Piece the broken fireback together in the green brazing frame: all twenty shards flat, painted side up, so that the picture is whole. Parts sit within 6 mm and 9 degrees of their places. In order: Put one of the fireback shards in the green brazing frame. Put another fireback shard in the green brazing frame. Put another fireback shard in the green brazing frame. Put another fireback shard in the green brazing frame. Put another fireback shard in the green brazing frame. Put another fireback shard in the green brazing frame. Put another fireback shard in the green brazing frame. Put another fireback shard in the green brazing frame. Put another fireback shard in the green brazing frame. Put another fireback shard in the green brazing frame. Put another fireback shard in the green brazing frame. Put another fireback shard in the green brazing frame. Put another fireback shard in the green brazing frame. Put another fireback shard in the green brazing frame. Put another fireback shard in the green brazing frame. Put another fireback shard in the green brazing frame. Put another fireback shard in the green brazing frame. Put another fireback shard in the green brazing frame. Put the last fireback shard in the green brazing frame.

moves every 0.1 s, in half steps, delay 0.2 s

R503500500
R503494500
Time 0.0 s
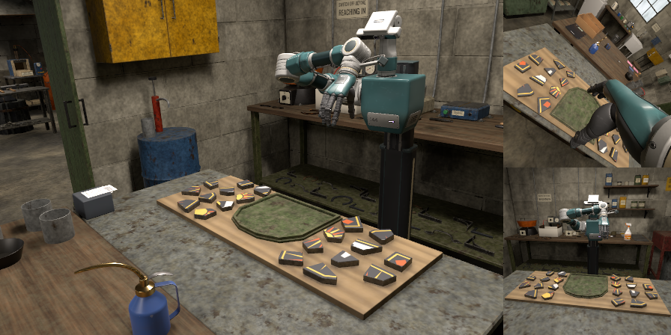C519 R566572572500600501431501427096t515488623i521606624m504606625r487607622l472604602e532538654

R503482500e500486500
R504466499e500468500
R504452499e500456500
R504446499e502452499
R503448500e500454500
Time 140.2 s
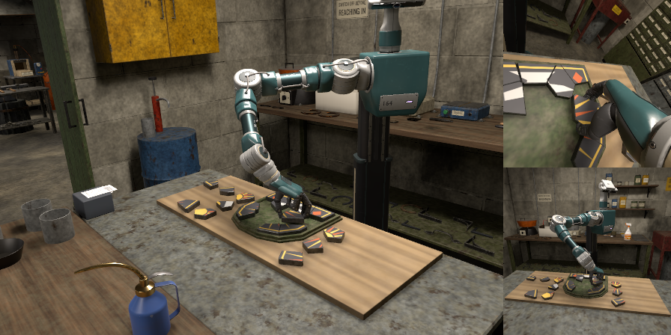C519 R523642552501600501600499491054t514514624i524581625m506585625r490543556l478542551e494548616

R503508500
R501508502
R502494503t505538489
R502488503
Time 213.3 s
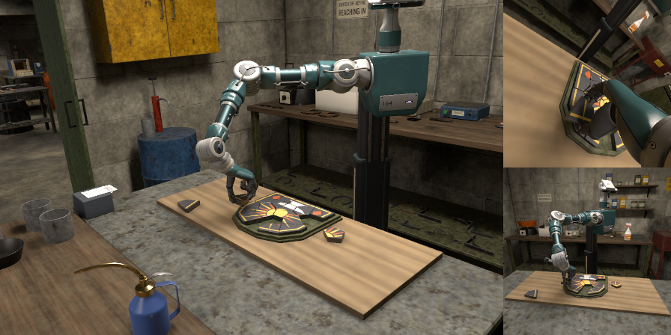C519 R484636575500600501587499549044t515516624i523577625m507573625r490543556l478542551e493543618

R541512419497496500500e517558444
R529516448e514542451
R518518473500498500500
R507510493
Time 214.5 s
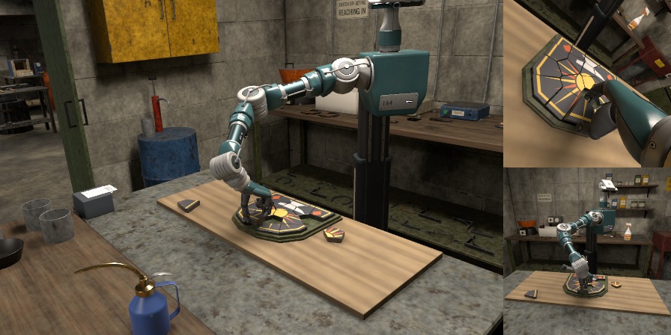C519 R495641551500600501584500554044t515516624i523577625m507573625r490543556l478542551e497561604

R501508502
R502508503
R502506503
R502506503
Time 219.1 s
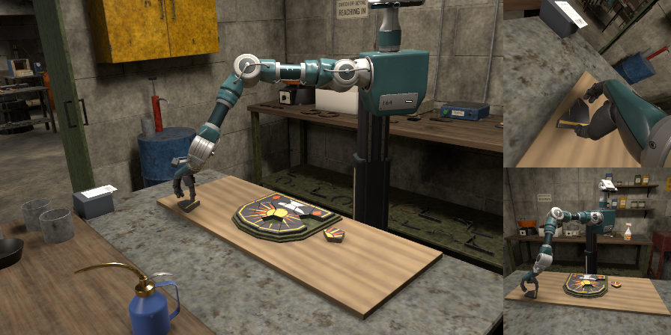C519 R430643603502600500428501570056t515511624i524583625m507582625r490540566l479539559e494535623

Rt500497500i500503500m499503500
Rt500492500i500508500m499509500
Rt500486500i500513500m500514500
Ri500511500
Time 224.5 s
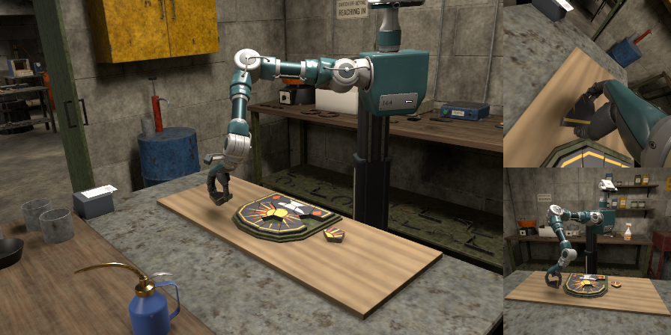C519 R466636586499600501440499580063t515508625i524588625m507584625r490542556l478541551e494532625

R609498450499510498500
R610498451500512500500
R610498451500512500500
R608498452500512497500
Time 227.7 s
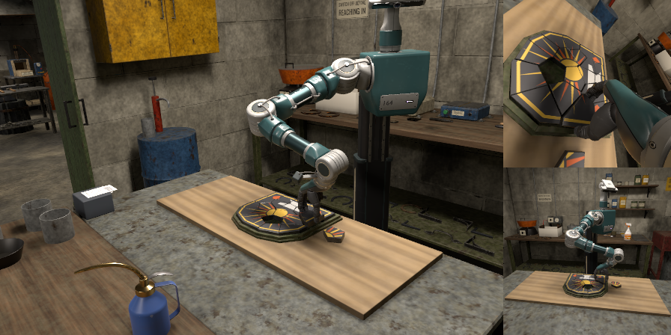C519 R537643553500600500463500593063t515508625i524588625m507584625r490543556l478541551e504570590

Rt501499500i500502500m500502500
Rt501498500i500503500m500503500r500500501
Rt500492500i500508500m500508500r500499502l501498503
Rt500488500i500510501m500512500r500498506l500498505
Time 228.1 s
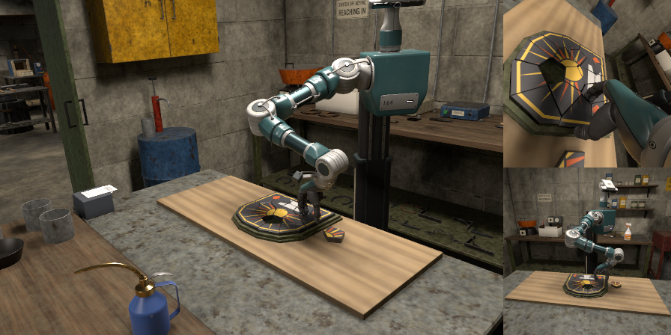C519 R537643553500600500463500593066t515506625i524589626m507586625r490543556l478541551e504570590

Rt500485499i500511500m500516500r500499504l500499504
Rt500490499i500507499m500511500r500499507l500500502
Ri500504499l501500502
Ri500501500r500499504
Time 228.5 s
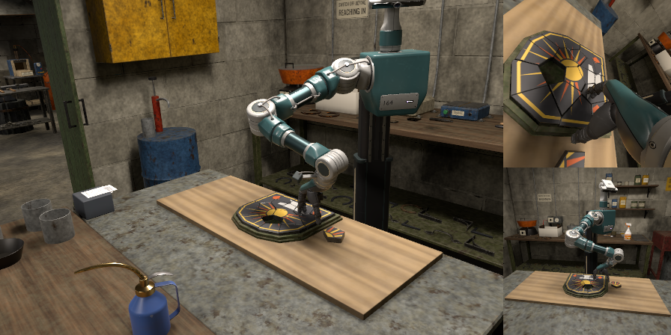C519 R537643552500600500463500593094t515492624i524601626m507601626r490541561l478540555e504570590

Rr500500502l500500502
R504492502500498500500l500500502
R503482500500496500500
R508476494500482500500t500501500e500488490
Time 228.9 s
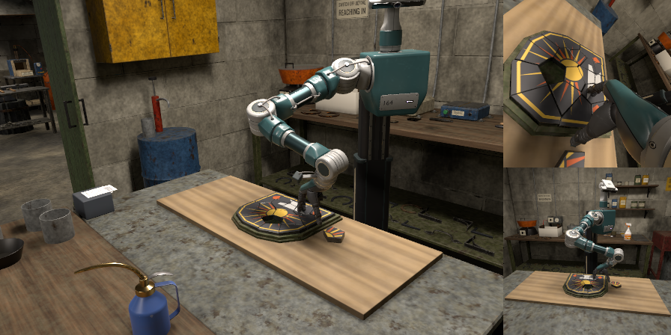C519 R537643553500600500463500593096t515490624i524603625m507603626r490540566l479539558e504570590

R514474485500460500500l500500501e504478475
R521478475498440501500e507472465
R524482471498432501500e511472463
R525490473500430500500e512484469
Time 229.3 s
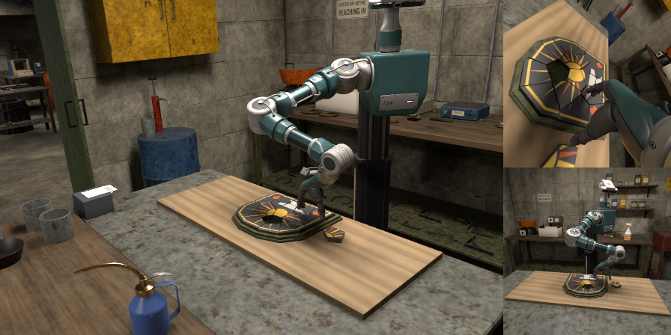C519 R538639550500600500446500584096t515491624i524603625m507603626r490540566l478539559e505568588

R522494472500430500500e511492477
R522496472500430500500
R524496471498430501500
R525498473498432501500
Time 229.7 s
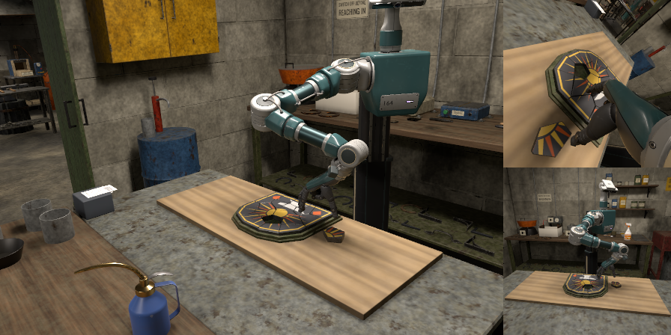C519 R542637545500600500416500555096t515491624i524603625m507603626r490540566l478539559e507565581

R524500471500432500500
R524502471500430500500
R524504471500430500500
R523508474498430501500
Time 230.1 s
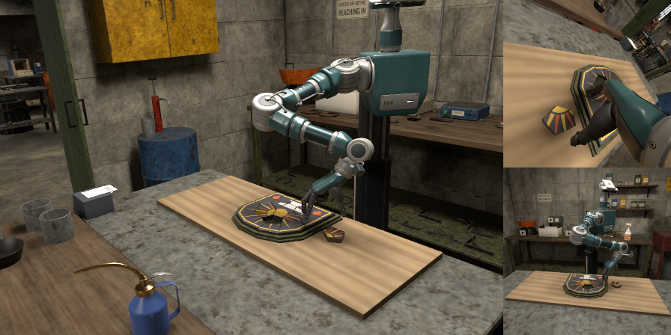C519 R547637538501600501400501504096t515491624i524603625m507603626r490540566l478539559e508564579

R520514476498432501500
R516518481500438500500
R511520487500448500500
R505516494500462500500
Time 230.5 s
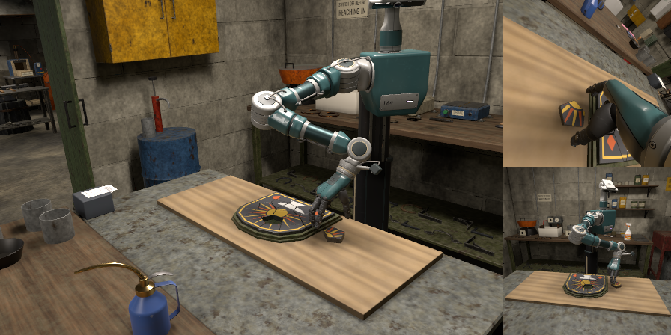C519 R551640533500600501410501457096t515491624i524603625m507603626r490540566l478539559e507563580

R503512500500474500500
R501506502500486500500
hold
hold
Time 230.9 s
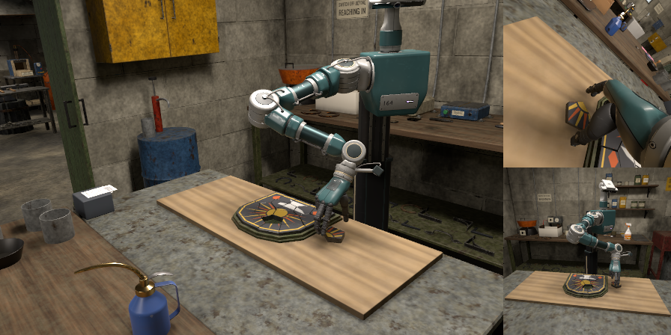C519 R552643531500600502423501436096t515491624i524603625m507603626r490540566l478539559e505562583

hold
R502510503497500500500t500508501i500495500m500495500
R502524503t500514501i500489500m500490500
R502532503t500514501i500488500m500489500
R501528502500502500500t500511500i500489500m500489500
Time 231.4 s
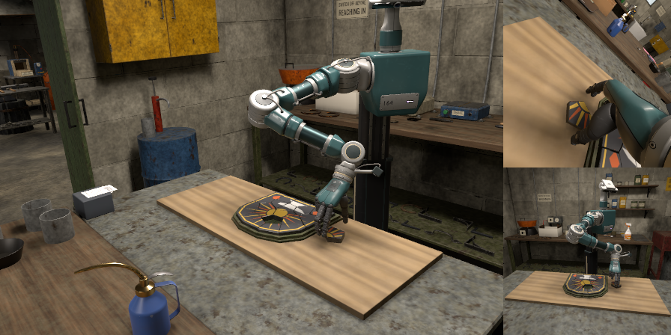C519 R552644531501600501424501435090t515495624i524599626m507601626r490540566l478539559e505562584

R502518503t500510500i500488500m500488500
Rt500511500i500489500m500488500
Rt500511500i500489500m500488500
Rt500499500i500501500m500488500
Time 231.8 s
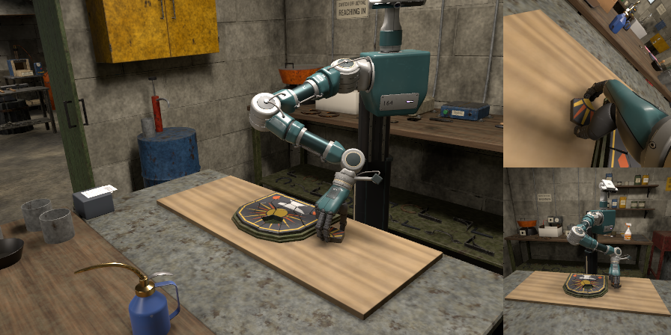C519 R552649531501600501423501436060t515510625i524584626m507586626r490540566l478539559e506564583

Ri499500500m500494500
Rt501513498i499494499m500495498r500500499l501500499
Rt502530494i499486498m499491496r500500497l501500497
Rt503540489i498481497m499486494
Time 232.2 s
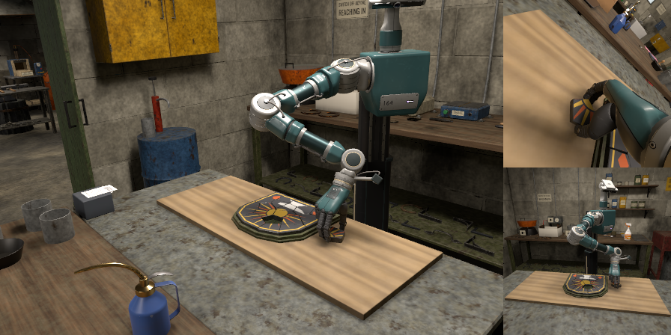C519 R552649531501600501423501436055t515510625i524583626m507578626r490540566l478539559e506564583

Rt503537490m499485495r500500497
Rt503538489i498478496m500482495r500500497l500500498
Rl500500498
Rr500500497l500501498
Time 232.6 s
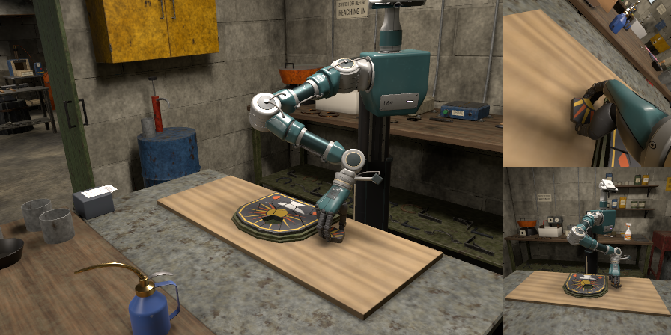C519 R552649531501600501423501436050t515514624i524582625m505577625r490540563l479539556e506565583

R501496502r500500497l501501498
R500490500
R500482500r500501497l500501498
R496460505498508501500
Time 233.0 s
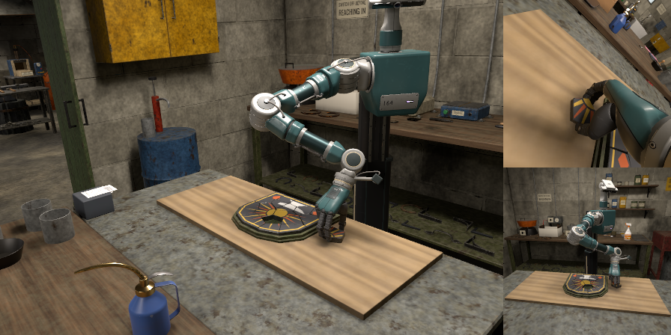C519 R552649531501600501423501436050t515514624i525582625m506577625r490540559l479540554e506565583

R490442510498520501500e489474508
R476442515497542500500i496478496r499501499l500501499e492476506
R465458520499560498500
R460476526502570499500
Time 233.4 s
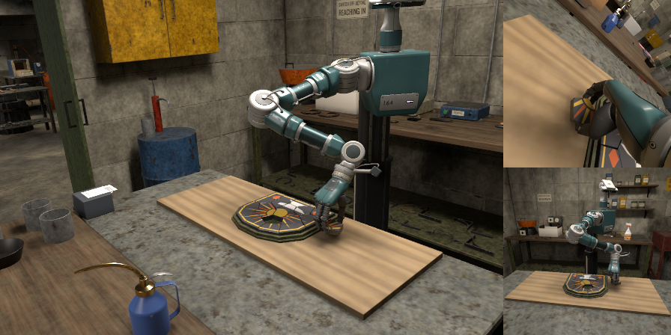C519 R550641532500600500418500443050t515514624i525582625m506577625r491541557l479541552e505562584

R457484526500572500500t502538489r500501499
R455490527501572502500
R455494527501572502500
R455496527500570500500
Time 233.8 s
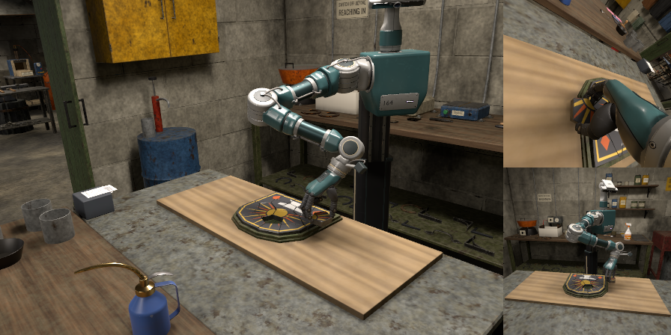C519 R542637536501600499401501487050t515514624i524582625m505577625r490542556l478542551e504560584

R455496527500570500500
R455498527500570500500
R455498527503572500500
R455496527500572500500
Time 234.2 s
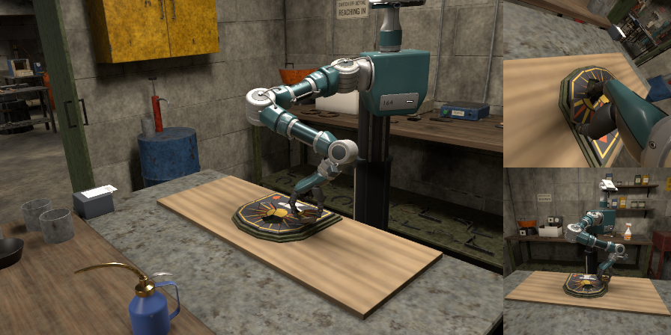C519 R532637542500600500406500535050t515514624i524582625m505577625r490542556l478542551e503561586

R455496527500570500500
R455498527500570500500
R457498526500570500500
R457498526500570500500
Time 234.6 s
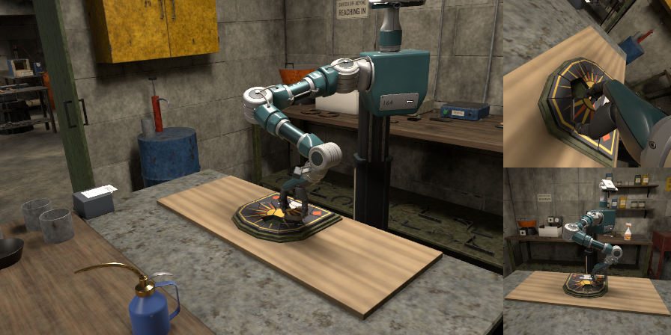C519 R523637547500600500434500575050t515514624i524582625m505577625r490542556l478542551e501560590

R455500527502570499500
R455502527502568499500
R459506525500566500500
R466506522500558500500
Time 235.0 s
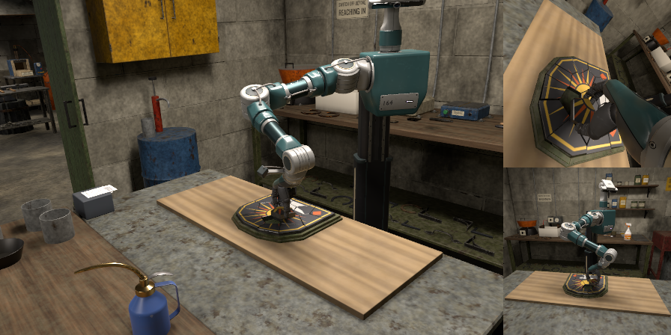C519 R515637551500600501472499596050t515514624i524582625m505577625r490542556l478542551e499558595

R474508516500546500500
R484508512500532500500e498496504
R495506506500520500500e499492498
R501502504e500496497
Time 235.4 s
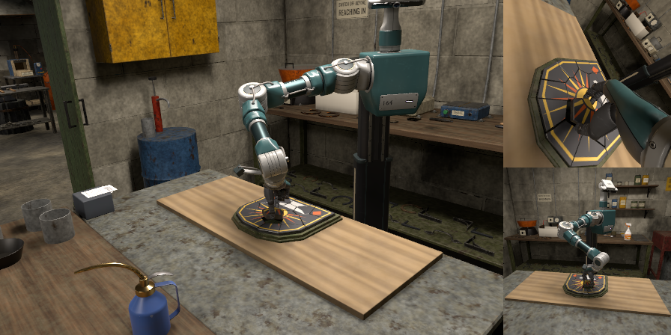C519 R507640555500600501515499599050t515514624i524582625m505577625r490542556l478542551e498557600

R501498502498502501500
R502496503
hold
hold
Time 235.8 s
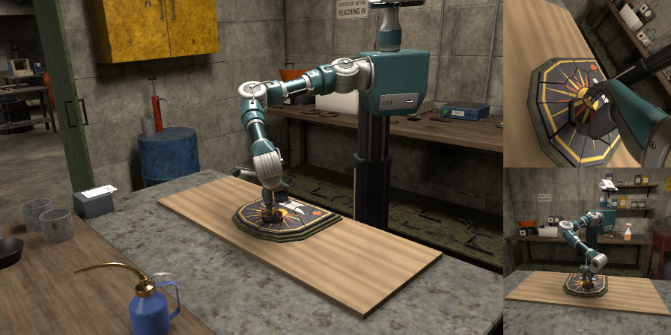C519 R507641555500600501522499598050t515514624i524582625m505577625r490542556l478542551e497556600

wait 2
R503498500
R503502500
R504506502
R504506502
R504504502
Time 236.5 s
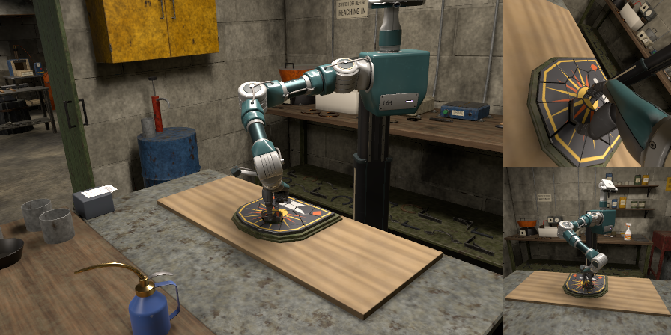C519 R507641555500600501521499598050t515514624i524582625m505577625r490542556l478542551e498556599

R501502502
hold
R502498503
R502498503
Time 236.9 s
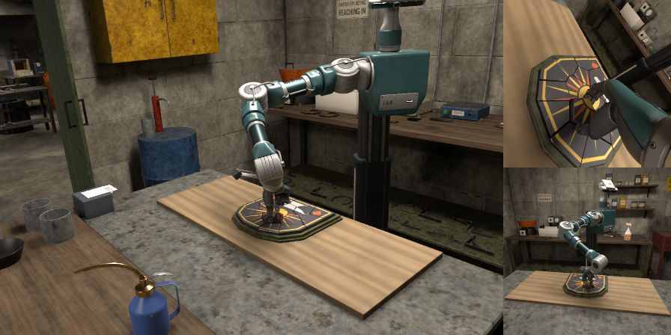C519 R507643555500600501521499598050t515514624i524582625m505577625r490542556l478542551e498557599

hold
hold
Rt501520497i498488499m501491498
Rt501500500i500499500m500499500
